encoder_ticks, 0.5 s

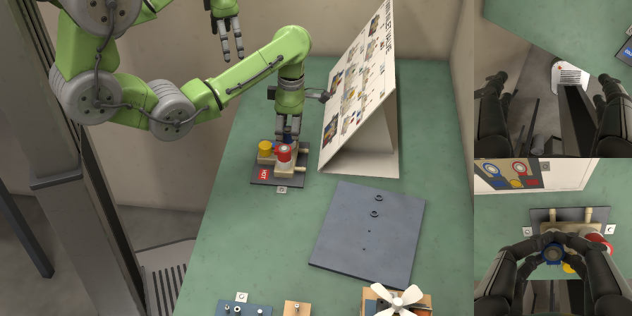R joints -17 -23 60 65 136 129 -92, 426 -79 76, -4 3 -100, -44 -90 -1, 0, tips 19 -5 142, 18 6 143, -18 16 146, -18 -16 146. L joints 2 -52 81 88 110 159 -162, 349 206 190, 0 0 -100, 0 -100 0, 126, tips 18 74 147, 18 -74 147, -18 -74 147, -18 74 147. Torso joints 833. Base. Camera 136 -987 908, 12 72 -69, 96 -25 -9
1850,1786,2727,2787,3594,3518,999,0,19,-5,142,18,6,143,-18,16,146,-18,-16,146,2068,1454,2969,3051,3299,3862,207,126,18,74,147,18,-74,147,-18,-74,147,-18,74,147,833,0,0,2048

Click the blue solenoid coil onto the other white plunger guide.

1848,1785,2727,2788,3591,3517,1002,35,19,-26,147,18,27,147,-18,22,146,-18,-23,147,2067,1455,2968,3050,3299,3862,208,126,18,74,147,18,-74,147,-18,-74,147,-18,74,147,833,0,0,2048
